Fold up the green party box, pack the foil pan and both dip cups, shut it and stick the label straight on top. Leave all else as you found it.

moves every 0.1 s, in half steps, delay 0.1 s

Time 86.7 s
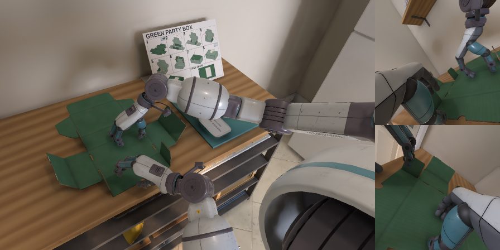C545 R461692415497600504410499456057t521519653i529596654m506596654e595646413 L471683365443580520575560473055t521480653i530404655m506404654e549686239

Ri501501501 L502524507500500503500e483498492
L496518507e490498499
L496514504e497500500
Le499500501
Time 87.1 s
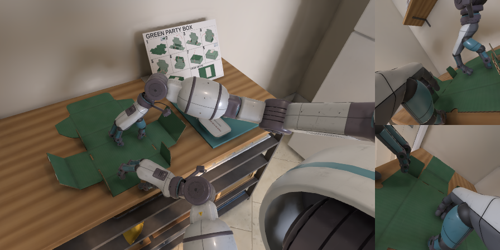C545 R461692415497600504410500456056t521520654i529596655m506596654e594646413 L472687366441578520574562474053t521477653i530404655m506404654e546685237

R500522500i502501500 L494508503t501504501
Ri502500500 Lt501506501
hold
Rt501502500 L489506509t501508501
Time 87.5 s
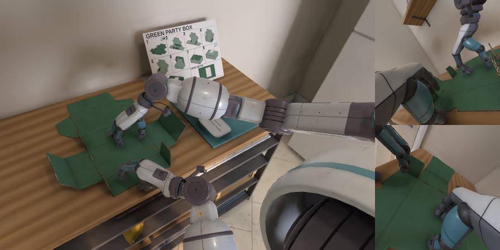C545 R461692415498600504410500457056t521519654i530596655m506596654e594646413 L472687366442579520574562474051t521476653i530404655m506404654e546685237

L479506519500500500500
L477506522t501509501
L482506516
L490504510t501509500
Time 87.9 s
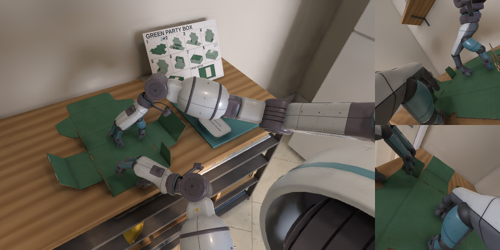C545 R461692415498600504410500456057t521519654i531596655m506596654e594646413 L470687369442579520575561474054t520478653i530404655m506404654e544686240

Rt501502499 L493502507t502508500
L493498507
Ri500501500 L495490506t503506500
Rt501504500i500501501 L496482504e492500506
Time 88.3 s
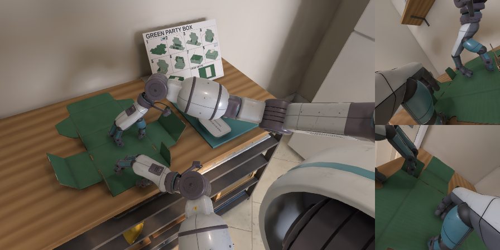C545 R461692415497600504410499456057t521518653i531596654m506596654e594646413 L469686369442579520574561474060t520484653i530404655m506404654e543686241

L495472506t502500500e488502510
L490468510500500497500t500496500e487504523
Ri499501500 L485464516498500493500t499494500e484506535
L477464525497500489500
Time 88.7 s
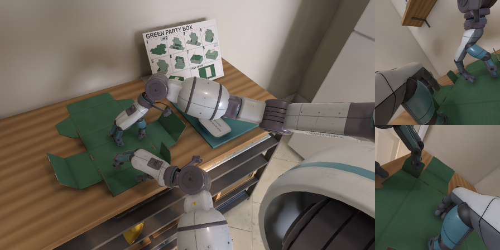C545 R461692415497600504410499456057t521519653i530596655m506596654e595646413 L468679371443580520575561474060t522485653i530404655m506404654e541687244

Rt501504500 L471468531494500483500t499497500e455504562
L466472534492500479500e427498566
L462476538489500476500e422494572
Ri500501501 L462486541489502476500e442494577
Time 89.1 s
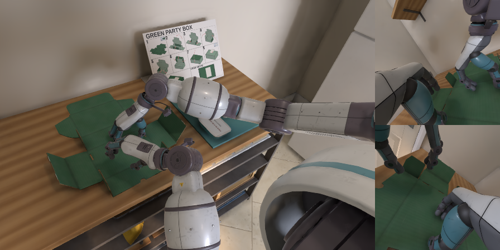C545 R461692415497600504410499456057t521519653i530596654m506596654e595646413 L462672377454587516582549472056t521481653i530404655m506404654e531688256

L463490542491502478500e459494574
L470494535494506480500e467494556
Rt502505500 L480490525495510487500
Ri500502500 L493490504497514492500
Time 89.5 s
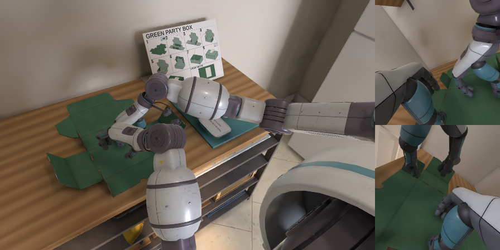C545 R461692415497600504410499456056t521520653i530596655m506596654e595646412 L456670385468594512588534466056t521481653i530404655m506404654e521686271

L509486484498516493500
L523496464498518496500
L532516448498520496500
L531536444497522494500
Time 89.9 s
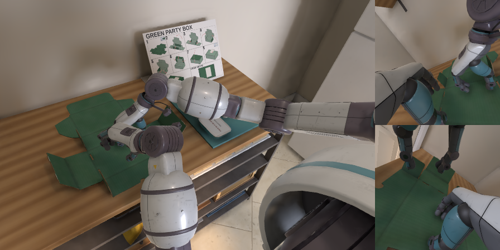C545 R461692415497600504410499456056t521520653i530596655m506596654e595646413 L460669380473595514584530455056t521481653i530404655m506404654e518685267

Rt501504501 L522552450495522490500e498488402
Ri499501500 L506558467494520489500
L493554490492520488500
L477540516487520485500
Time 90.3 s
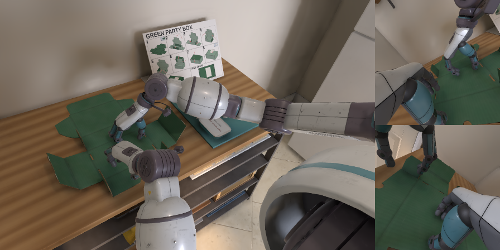C545 R461692415498600504410500456056t521520654i530596655m506596654e594646413 L464679371481597514577523440056t521481653i530404655m506404654e518683248

L463522537484520482500
Rt502503499 L458510548482520481500
Rt502503499i500501500 L458508548481520479500
L465510541478520480500
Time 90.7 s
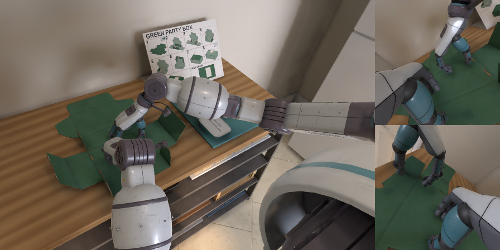C545 R461692415498600504410500456056t521520654i530596654m506596654e594646413 L458684378496600504569506428056t521481653i530404655m506404654e504679254

L473514532478516480500
L484518523477512481500
Ri500501501 L493522513477510481500
L496522507478506482500
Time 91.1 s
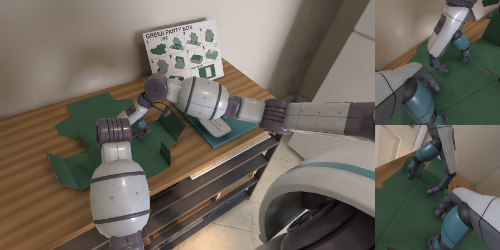C545 R461692415498600504410500456056t521520653i530596654m506596654e594646413 L454687383510598486559483421056t521481653i530404655m506404654e492674268

L495522506481502485500
L495520506484500488500
Rt502503500 L496522504488500492500
L499526501491500495500
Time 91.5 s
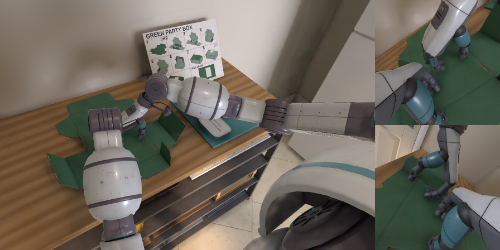C545 R461692415497600504410499456056t521520653i530596655m506596654e595646412 L454689384519595474555467423055t521481653i529406654m506404654e488671277

Li501496501m500499500
Li501495501
Li501494501
Li501493501m500497501
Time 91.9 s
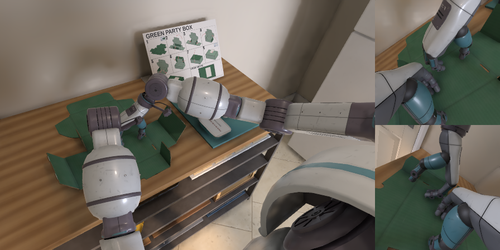C545 R462692415497600504410499456056t521520653i530596655m506596654e594646412 L453689385520594474555467423053t521481653i529408654m506405654e487671279

L503516494496500499500i501492502
L504504493497500500500i501491502
Rt503503500 L509484487507494510500m499498501
L515458478525488523500i501494501
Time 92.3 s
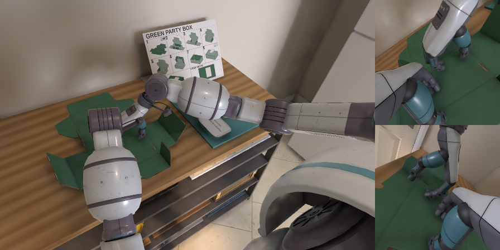C545 R461692415497600504410499456056t521520653i530596655m506596654e594646413 L454688383519595475556469423057t521480653i530403655m506403655e487671277

Rt503503500 L522436471538484533500i500501500m500501500
Ri500502500 L524432465542480537500i500504499
L528450461538476538500i499504499
L534474455532468538500
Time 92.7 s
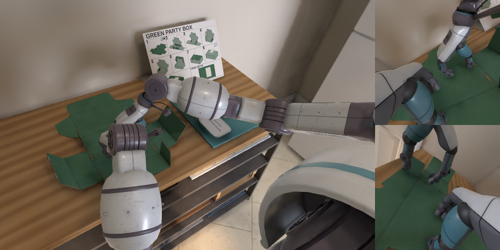C545 R461692415497600504410499456056t522520653i530596655m506596654e595646413 L458675378496600504570506429057t521481653i530402655m506403655e496676261

L538490451528464540500i500501500
L538494448525464540500i500501500
L537500455525466537500
L533510465522470532500e616514452
